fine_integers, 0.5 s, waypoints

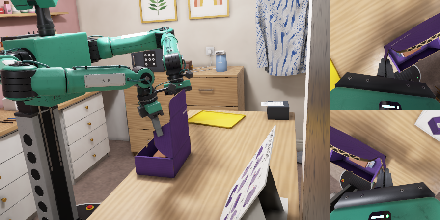R 672 -152 190, 15 14 -98, 73 -68 1, 2. L 638 117 192, 18 -10 -98, -56 -83 -1, 2. Base. Camera 1219 -1079 586, -47 84 -28, 88 46 -8
67246,-15241,19040,-28042,-12175,-2953,196,63753,11689,19213,29454,-8994,3132,167,0,0,0

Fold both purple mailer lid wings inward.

64941,-13349,18594,-30491,-4214,-4600,0,61983,9427,18643,31110,-703,4798,39,6,5,2
